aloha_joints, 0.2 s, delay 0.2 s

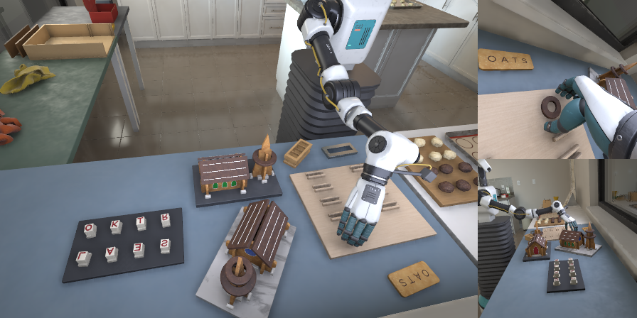R joints 62 -1 40 -25 -68 42, 724 -280 36, 1 -1 -100, 79 -61 2, 70, tips 15 4 125, 21 89 126, 4 89 125, -12 89 122, -28 90 109. Torso joints 304. Base. Camera 998 -679 624, -69 17 -70, 20 98 4
[1.083, -0.022, 0.694, -0.440, -1.194, 0.734, 0.73, 0.015, 0.004, 0.125, 0.021, 0.089, 0.126, 0.004, 0.089, 0.125, -0.012, 0.089, 0.122, -0.028, 0.090, 0.109, 0.304, 0.000, 0.000, 0.000]

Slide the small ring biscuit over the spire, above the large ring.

[1.080, -0.022, 0.671, -0.443, -1.171, 0.745, 0.69, 0.015, 0.005, 0.125, 0.021, 0.088, 0.126, 0.004, 0.088, 0.125, -0.012, 0.089, 0.122, -0.028, 0.091, 0.109, 0.304, 0.000, 0.000, 0.000]
